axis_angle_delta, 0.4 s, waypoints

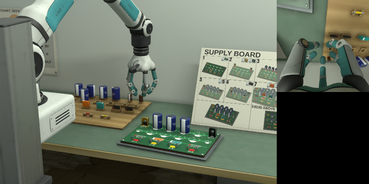R 686 -112 101, 5 2 -100, 77 63 6, 41, tips 0 -28 146, 27 -9 147, 17 23 147, -17 23 147, -27 -8 146. Base. Camera -863 -684 607, 89 34 -30, 35 -94 -1

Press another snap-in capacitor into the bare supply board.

position: 8.8 12.7 -0.1; rotation: 0.11 0.02 -0.99 27.4; gripper: 4.0; thumb: 0.0 0.0 -0.1; index: -0.1 0.0 -0.1; middle: 0.0 0.0 -0.1; ring: -0.1 0.0 0.0; little: 0.0 0.0 0.0
base: 0.0 0.0 0.0
